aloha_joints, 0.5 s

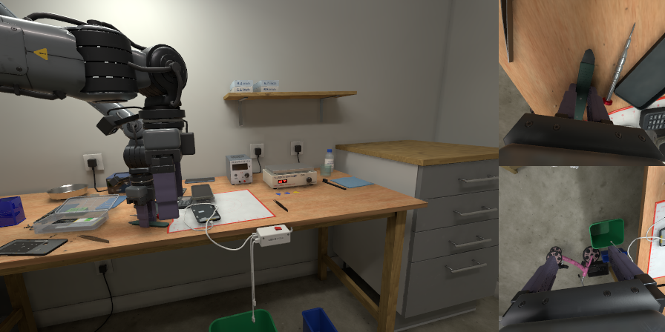R joints 25 -14 -26 64 -11 -93 41, 508 40 184, 0 0 -100, 0 100 0, 94. L joints 31 46 -71 68 -49 -23 69, 386 369 13, 0 0 -100, 46 89 0, 24. Torso joints 689. Base. Camera 561 -358 317, 21 96 -20, 97 -22 -4
[0.549, 0.798, -1.242, 1.185, -0.857, -0.409, 1.202, 0.25, 0.433, -0.243, -0.460, 1.123, -0.192, -1.617, 0.708, 1.00, 0.689, 0.000, 0.000, 0.000]

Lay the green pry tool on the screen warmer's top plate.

[0.556, 0.872, -1.209, 1.311, -0.927, -0.433, 1.262, 0.00, 0.433, -0.243, -0.460, 1.123, -0.192, -1.617, 0.708, 1.00, 0.689, 0.000, 0.000, 0.000]
